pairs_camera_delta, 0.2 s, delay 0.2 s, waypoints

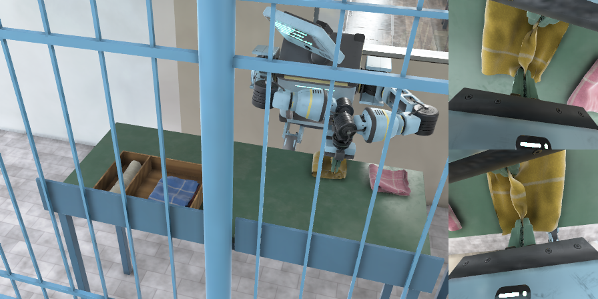R 450 19 1937, -6 85 52, -99 -12 9, 4. L 435 75 1861, -4 78 62, 99 13 -10, 3. Base. Camera 1170, 0 -82 -58

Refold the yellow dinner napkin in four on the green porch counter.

R: position x=+8 y=+8 z=+6 rotation rx=+0.2 ry=-0.8 rz=+1.1 grip=+2 | L: position x=+8 y=+8 z=+6 rotation rx=+0.2 ry=-0.7 rz=+1.1 grip=-3 | base forward=+1 left=+0 turn_left=+0.0
